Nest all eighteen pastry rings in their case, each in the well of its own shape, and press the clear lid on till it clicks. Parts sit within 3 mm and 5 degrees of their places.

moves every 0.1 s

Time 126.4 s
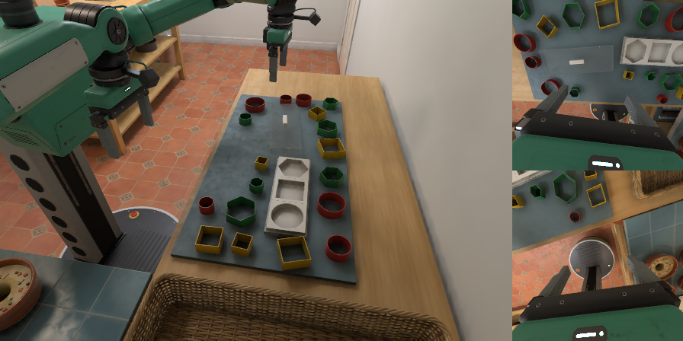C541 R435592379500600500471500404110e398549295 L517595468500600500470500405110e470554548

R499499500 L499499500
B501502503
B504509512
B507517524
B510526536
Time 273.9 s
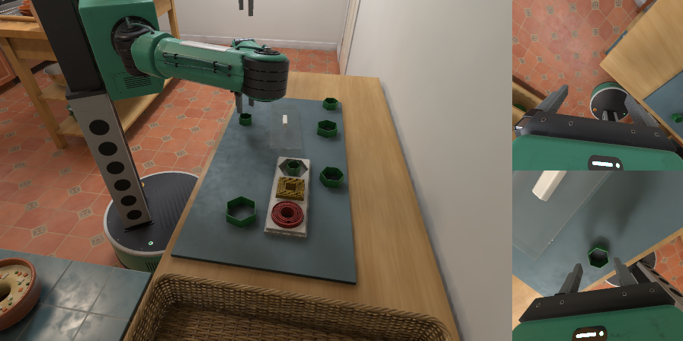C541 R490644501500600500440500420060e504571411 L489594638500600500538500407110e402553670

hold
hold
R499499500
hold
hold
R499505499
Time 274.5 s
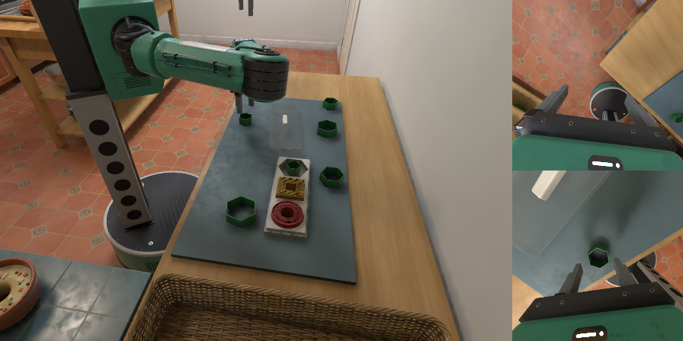C541 R490644501500600500440500420060e504571411 L489594638500600500538500407110e402553670

R498512499500501500500e502502504
R498516499e502506503
R499516499e502507504
R498513499e502507503 Le501502500
R499509499
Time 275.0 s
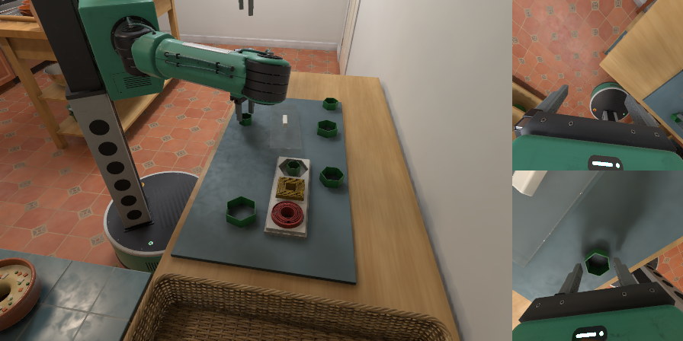C541 R489653501500600500439500420060e505574412 L489595638500600500538500407110e402553670

R499505499
R500500500
hold
hold
R499499500500500500480
hold
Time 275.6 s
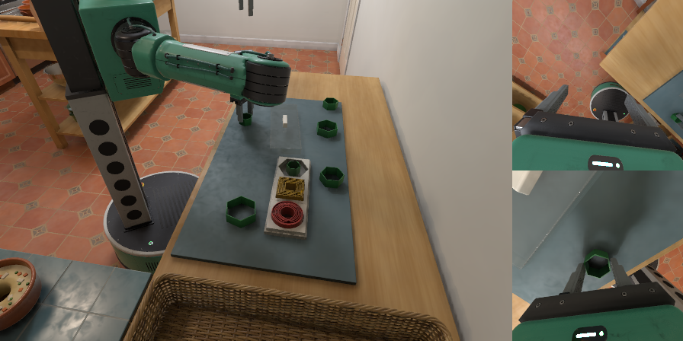C541 R490653501500600500439500420045e505575412 L489594638500600500538500407110e402554670

hold
hold
hold
R499500499500500500493
R499500499500500500504
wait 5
R500492500
R501484500
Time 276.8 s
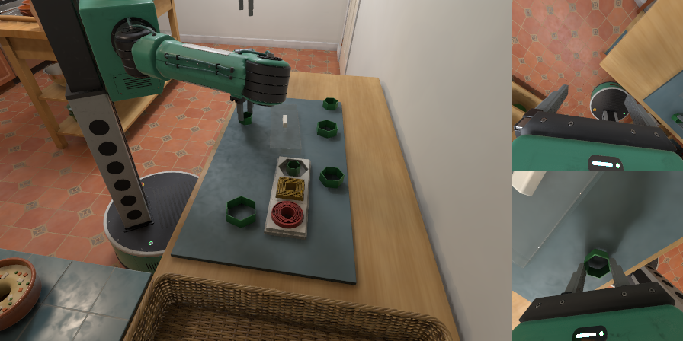C541 R490651501500600500439500420045e505575412 L489594638500600500538500407110e402554670

R500477500
R500473499
R502474493500498500500
R507479485500497500500
R513487474500495500500
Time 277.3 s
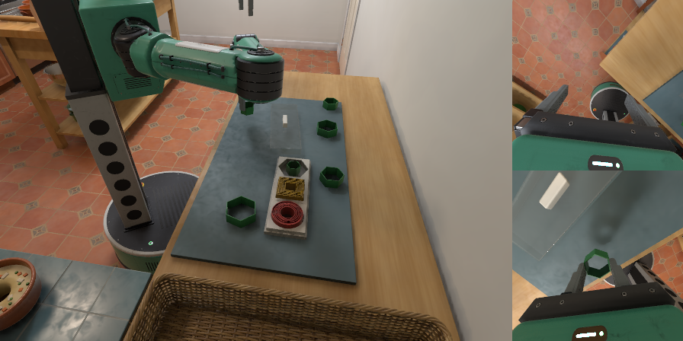C541 R492639496500600500442500418045e501570406 L489594638500600500538500407110e402554670

R518493464500494500500e472499463
R522498457500493500500e466502459
R523499454499492499500
R523499453499491499500
R524499454499491500500
